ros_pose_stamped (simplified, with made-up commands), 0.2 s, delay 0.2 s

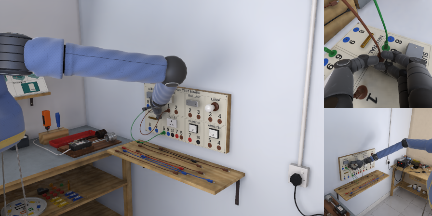R 1060 -387 1081, 87 32 -39, 28 34 90, 0, tips 0 -9 159, 15 16 162, -15 0 157. Base. Camera -832 -1059 1577, 92 31 -24, 32 -95 -1
pose: {position: {x: 1.0601, y: -0.3872, z: 1.0808}, orientation: {x: 0.396, y: 0.733, z: 0.414, w: 0.367}}
gripper: {position: 0.0000}
thumb: {thumb_x: 0.0000, thumb_y: -0.0093, thumb_z: 0.1590}
index: {index_x: 0.0152, index_y: 0.0161, index_z: 0.1622}
middle: {middle_x: -0.0152, middle_y: -0.0001, middle_z: 0.1574}
base: {forward: 0.0000, left: 0.0000, turn_left: 0.000}

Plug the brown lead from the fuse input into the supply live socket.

pose: {position: {x: 1.0444, y: -0.3942, z: 1.0875}, orientation: {x: 0.396, y: 0.733, z: 0.413, w: 0.367}}
gripper: {position: 0.0189}
thumb: {thumb_x: 0.0000, thumb_y: -0.0221, thumb_z: 0.1589}
index: {index_x: 0.0152, index_y: 0.0206, index_z: 0.1596}
middle: {middle_x: -0.0152, middle_y: 0.0191, middle_z: 0.1608}
base: {forward: -0.0001, left: 0.0000, turn_left: 0.000}
